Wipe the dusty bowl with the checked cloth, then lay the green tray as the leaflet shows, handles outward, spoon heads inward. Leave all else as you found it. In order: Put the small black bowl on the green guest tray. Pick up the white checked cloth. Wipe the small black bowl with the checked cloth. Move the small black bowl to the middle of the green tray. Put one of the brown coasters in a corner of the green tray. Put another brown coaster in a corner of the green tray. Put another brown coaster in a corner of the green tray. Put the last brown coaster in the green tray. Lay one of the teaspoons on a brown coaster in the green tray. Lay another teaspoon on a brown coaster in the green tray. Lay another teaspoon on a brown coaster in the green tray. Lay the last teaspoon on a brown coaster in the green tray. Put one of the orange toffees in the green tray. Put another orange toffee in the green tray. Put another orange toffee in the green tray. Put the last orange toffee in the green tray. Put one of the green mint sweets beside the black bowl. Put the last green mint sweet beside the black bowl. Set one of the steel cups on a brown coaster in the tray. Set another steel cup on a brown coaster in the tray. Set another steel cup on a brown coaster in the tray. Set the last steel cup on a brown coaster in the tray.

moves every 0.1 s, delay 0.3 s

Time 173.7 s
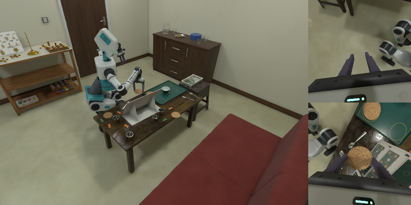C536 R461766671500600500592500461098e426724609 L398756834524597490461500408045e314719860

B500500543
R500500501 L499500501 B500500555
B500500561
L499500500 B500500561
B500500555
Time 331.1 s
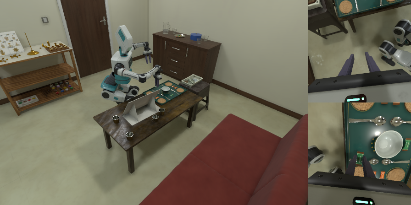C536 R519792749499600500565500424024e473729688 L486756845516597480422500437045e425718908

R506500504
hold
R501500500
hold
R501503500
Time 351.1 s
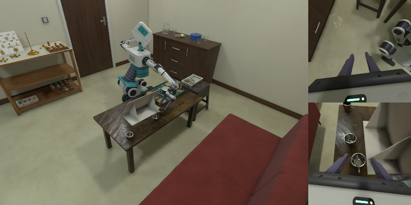C536 R531786629447577464443500582092e513703695 L470756925525597495480500402045e383718935

R543499550500486500500
R542499551500485500500
R540499552501485500500
R537499554501485500500
R535500555500484500500
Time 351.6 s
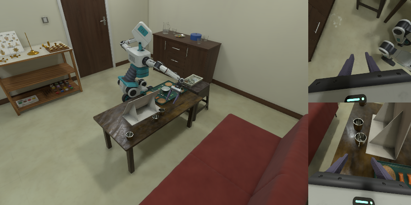C536 R556784656460576450422500563092e516698698 L470756925525597495480500402045e383718935

R533499557500483500500
R529499558501483500500
R527499559500483500500
R525499560500483501500
R521499558500484501500
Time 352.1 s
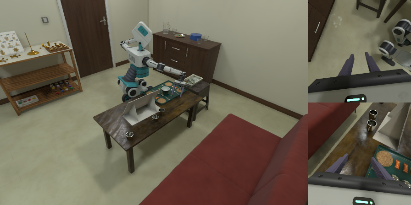C536 R573784684476577441408500538092e523705699 L470756925525597495480500402045e383718935

R512499538500489500500
R505500517500495500500
R502500507501498500500
R502501507501498500500
R502500507500498500500
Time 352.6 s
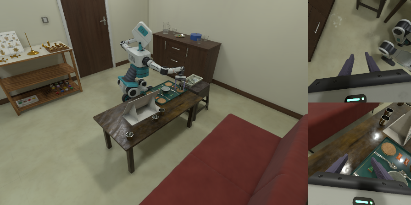C536 R582783708490576436401500515092e532718703 L470756925525597495480500402045e383718935

R502500506500498500500
R501500506500498500500
R501500507500498500500
R502500507500498500500
R502500507500498500500
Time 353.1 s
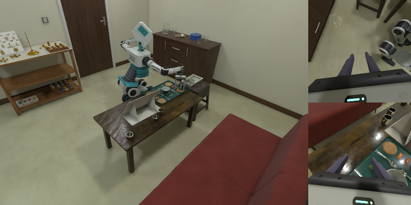C536 R583783711493577436401500512092e534720704 L470756925526597495480500402045e383718935

R501500507500498500500
R501501507500498501500
R501501507500498501500
R502500507500498500500e503502502
R502499507500498499500e503501502
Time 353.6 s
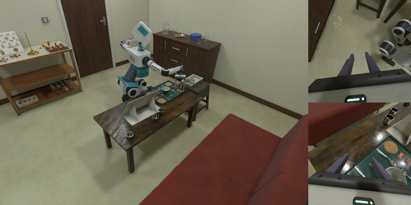C536 R584783716495577436400499507092e535722705 L470756925526597495480500402045e383718935

R502500507500498500500e504496503 Le500500500
R502501507500498500500e504496502
R502499508500498500500e505496503
R504499519500494500500e509495508 Le500500500
R506499536500489500500e517494516 Le500502500
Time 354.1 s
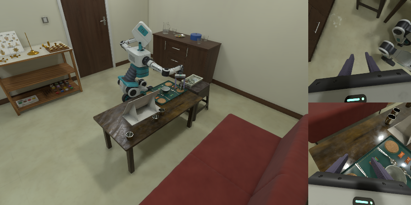C536 R585783719497577436400500504092e537723706 L470756925526597495480500402045e383718935

R508497553500484500500e524495524
R507496563500481500500e529492531 Le500501500
R504498565500480500500e528492535
R501498566500480500500e527495539
R498499567500480501500e525493542
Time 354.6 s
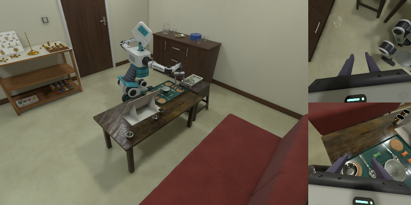C536 R588782741512577437402500481092e547720716 L470757925525597495480500402045e383718935

R495499567501480501500e522484546
R492498566501480500500e518475549
R489498565501481500500e514476551
R488498562501482500500e509478550
R489499553501484500500e504482545
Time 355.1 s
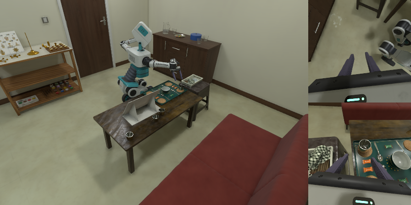C536 R587781781537576447418500442092e561712741 L470756925525597495480500402045e383718935

R491499542501488501500
R494500529501492501500
R497500517501495500500
R499500508500498500500
hold
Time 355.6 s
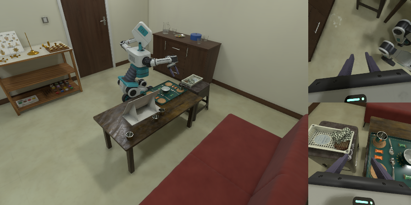C536 R582780804548577457433500426092e564705763 L470757925525597495480500402045e383718935

hold
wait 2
B500500501
B500500511
B500500528
R500500501 L499500500 B500500541
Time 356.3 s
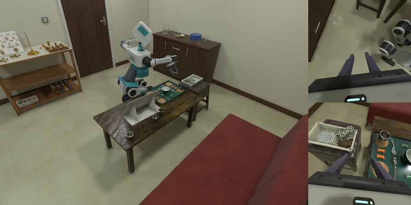C536 R582780806548577458434500424092e564705765 L470756925526597495480500402045e383718935

B500500541
B500500530
hold
R500500499 L501500500 B497500501
B491500498
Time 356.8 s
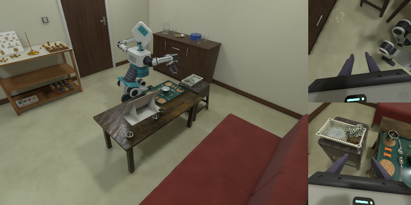C536 R581780823553577464444500417092e569705780 L456756927526596498492500400045e368718926

B485500499
B480500500
B475500500
B470500500
B465500500
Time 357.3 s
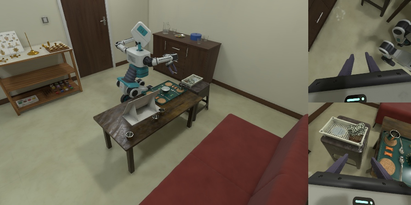C536 R578780820553577464444500417092e565705776 L452756924526597498492500400045e364718922

B461500500
B456500500
B452500500
B448500500
B445500500
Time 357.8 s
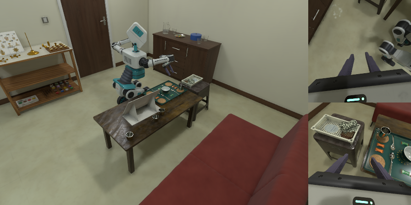C536 R564780808553577464444500417092e549705763 L438757912526597498492500400045e348718909

B441500500
B438500500
B435500500
B433500500
B431500500
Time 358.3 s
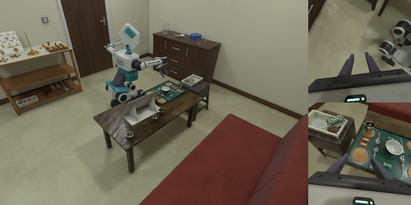C536 R540781788553577464444500417092e525705743 L415757892526597498492500400045e324718889

B430500500
B429500500
B428500500
B427500500
B427500500
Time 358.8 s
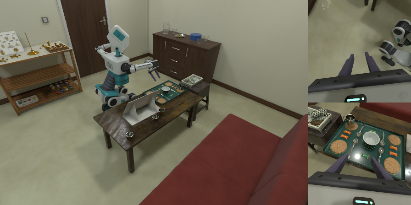C536 R508780761553577464445500417092e496705718 L383756865526597498492500400045e295718864

B428500500
B429500500
B430500500
B432500500
B434500500
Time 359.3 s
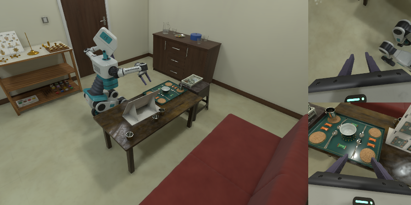C536 R481780737553577464445500417092e465705691 L355756841526597498492500400045e264718837

B436500500
B439500500
B442500500
B446500500
B450500500
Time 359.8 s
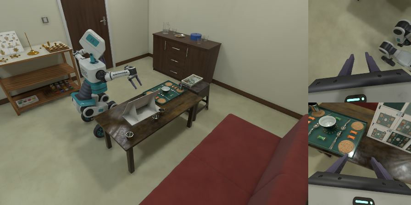C536 R452780713553577464445500417092e437705668 L327756817526597498492500400045e236718814

B454500500
B457500500
B462500500
B467500500
B472500500
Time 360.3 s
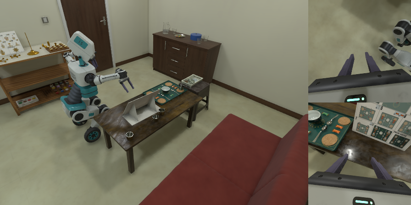C536 R429780693553577464445500417092e417705650 L303756797526597498492500400045e216718796

B477500500
B483500500
B488500500
B493500500
B497500503
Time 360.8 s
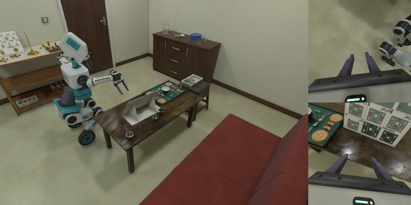C536 R418780684553577464445500417092e405705640 L292756787526597498492500400045e205718786

B500500510
B501500518
B500500516
B499500508
B496500506
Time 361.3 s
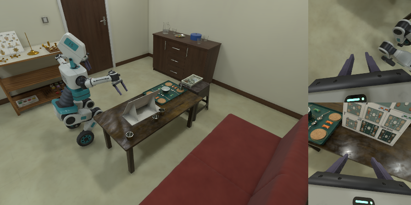C536 R416780687554577466447500415092e405705643 L288756787526597499495500400045e200718783

B493500511
B489500519
B485499526
L499500500 B481499532
R500500501 B477499538
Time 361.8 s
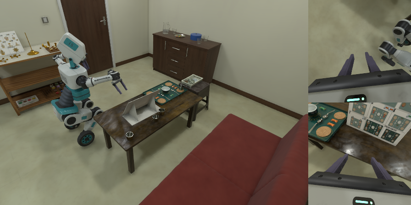C536 R414780690556577468450500413092e404705647 L282756785526597500499500400045e193718777

B474499544
B471499550
B468499555
L499500500 B465498560
B462498564
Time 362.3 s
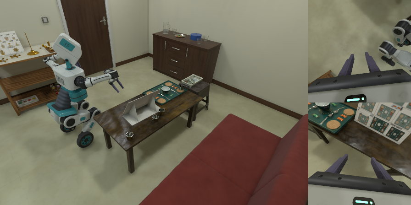C536 R401781701560577476463500407092e397705657 L256757775526597503513500401045e168718752

B460497568
B458497572
R500500501 B457497575
B455497578
B454496580
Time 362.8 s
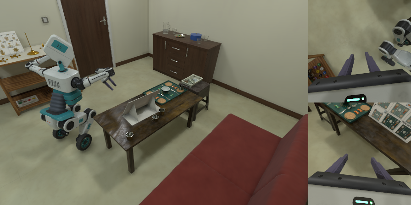C536 R377781714564577491487500401092e383705671 L218757751524596510537500407045e137719705

B453496581
R500500500 B452497582
B452497583
B452496583
B452496582
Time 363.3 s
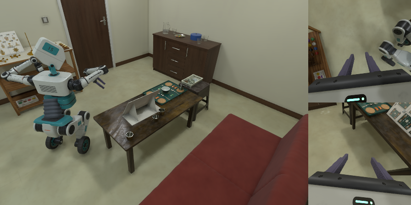C536 R339781721563577513521500402092e361705682 L177757703520596517566500425045e117719639

B453497580
B455497578
B456497576
B457497574
B459497570
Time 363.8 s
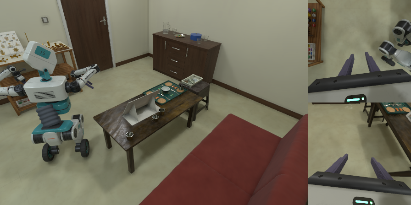C536 R307780717557577530547500412092e337705686 L157757654514596522584500446045e118719569

B462497566
B464498562
R501500500 B467499558
B470499552
B473499546
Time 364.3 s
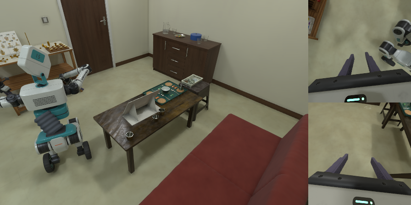C536 R276780704545577546571500430092e316705683 L151757599507596525596500473045e136719513

B476499541
L500500501 B479499535
B483499529
B487500522
R501500500 B491500515
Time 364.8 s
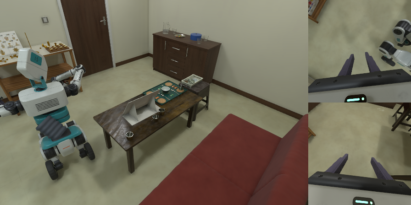C536 R262780693537577552582500442092e304705679 L155757570503596526599500489045e156719480

L500500501 B495500508
B498500503
B494500500
B486500500
B476500500
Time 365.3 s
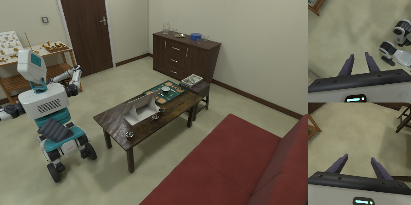C536 R257780688534577555585500447092e301705677 L158756559501596526600500496045e162718471

B467500500
B460500499
B454500499
B448500499
B442500500
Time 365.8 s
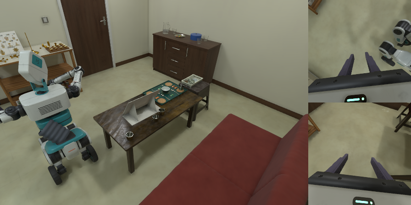C536 R265780679534577554585500447092e311705666 L166756550501597526600500495045e172718461

B438500500
B435500499
B433500499
B432500499
B432500499
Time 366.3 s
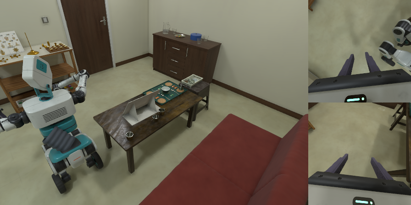C536 R287780656534577555585500447092e333705642 L187756527501597526600500495045e193718437

B433500499
B435500499
B438500499
B442500499
B448500499
